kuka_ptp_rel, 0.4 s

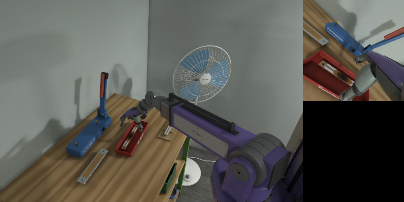R joints 50 83 46 25 -53 -43, 517 -417 78, 0 0 -100, 96 -29 0, 93, tips 17 -10 122, 23 103 119, 6 104 123, -8 31 79, -18 32 70. Torso joints 646. Base. Camera 385 493 860, 3 -83 -56, -100 -6 4

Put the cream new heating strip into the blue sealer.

PTP_REL {A1 3.16, A2 -0.14, A3 -7.0, A4 1.43, A5 -1.04, A6 -3.01}
GRIP(80.4)
SET_thumb({thumb_x -1.7, thumb_y 10.0, thumb_z 0.1})
SET_index({index_x 0.3, index_y -9.6, index_z 2.8})
SET_middle({middle_x -0.2, middle_y -12.9, middle_z 0.1})
